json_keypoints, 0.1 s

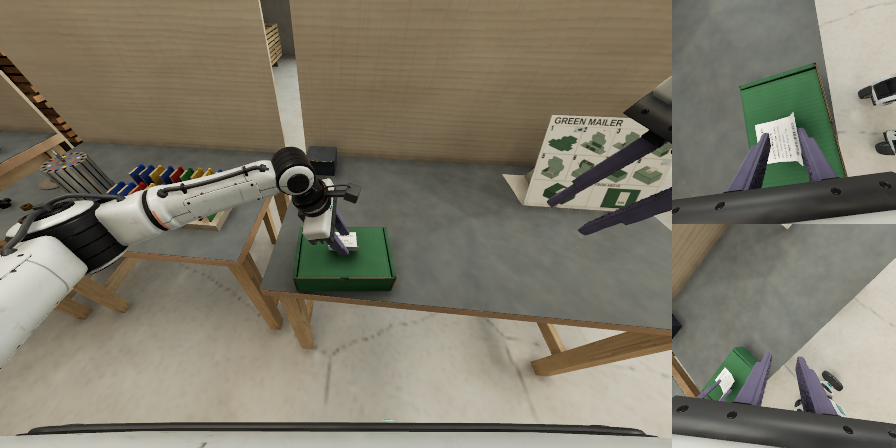R 365 -329 1137, 29 0 -96, -83 -51 -25, 39. L 493 -18 899, 15 -34 -93, -98 7 -18, 45. Base. Head 0 48. Camera 148 0 1355, 66 0 -75, 0 -100 0
{"right": {"points": [330.7, -329.2, 1252.2, 389.9, -314.5, 1144.6, 340.7, -344.5, 1129.9]}, "left": {"points": [475.0, 23.0, 1009.9, 461.4, -16.0, 892.7, 524.9, -20.2, 904.6]}, "base": [0.0, 0.0, 0.000], "head": [0.002, 0.846]}

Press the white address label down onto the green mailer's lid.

{"right": {"points": [330.9, -329.3, 1252.2, 390.0, -314.4, 1144.6, 340.8, -344.5, 1129.9]}, "left": {"points": [508.5, 22.5, 1006.0, 475.8, -16.8, 892.8, 540.4, -20.2, 893.8]}, "base": [0.1, 0.0, 0.000], "head": [0.000, 0.846]}
